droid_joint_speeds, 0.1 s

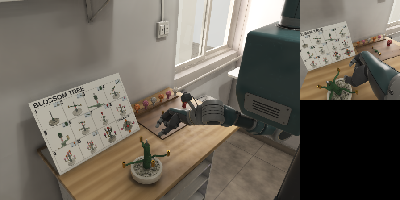R joints -2 13 -59 128 -37 -78 108, 367 101 173, 40 59 -70, 83 -56 0, 20, tips 15 22 124, 15 72 125, 7 43 74, -10 40 66, -22 39 59. Torso joints 817. Camera -97 619 703, 61 -61 -50, -70 -71 1

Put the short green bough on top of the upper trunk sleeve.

[-0.04, 0.29, 0.39, -0.08, 0.10, 0.13, 0.28, 0.79, 0.000, 0.000, 0.000, 0.000, 0.000, 0.000, 0.000, 0.000, 0.000, 0.000, 0.000, 0.000, 0.000, 0.000, 0.000, -0.002]
